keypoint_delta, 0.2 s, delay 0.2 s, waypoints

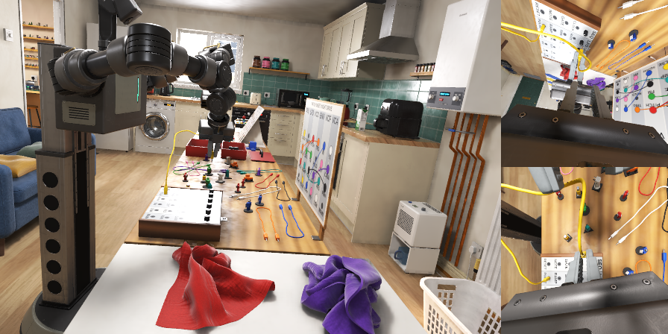R -107 237 1142, -12 88 46, 97 0 25, 9. L -101 134 1201, 18 71 -69, 97 0 24, 26. Base. Camera 1215, 2 23 97, 100 -10 0

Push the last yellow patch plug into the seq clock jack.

R494500490508501503491501499 L498492508 B500500500
